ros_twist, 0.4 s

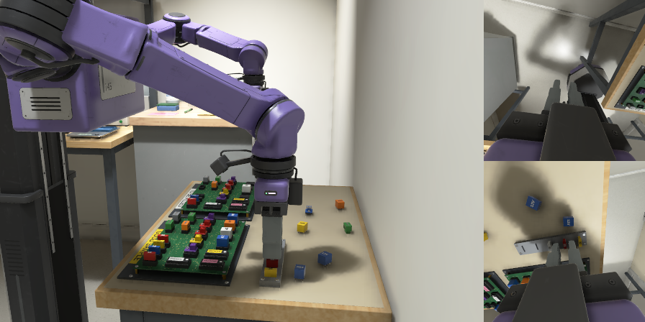R 513 -330 45, 0 0 -100, 0 -100 0, 19. L 402 364 128, 1 0 -100, 0 -100 0, 19. Base. Camera 560 -996 357, -14 96 -24, 99 14 -1

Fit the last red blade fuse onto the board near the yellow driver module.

right_twist: {linear: {x: 0.000, y: 0.000, z: -0.038}, angular: {x: 0.00, y: 0.00, z: -0.02}}
right_gripper: {position: 0.019}
left_twist: {linear: {x: 0.000, y: 0.000, z: 0.000}, angular: {x: 0.00, y: 0.00, z: 0.00}}
left_gripper: {position: 0.019}
cmd_vel: {linear: {x: 0.000, y: 0.000}, angular: {z: 0.000}}
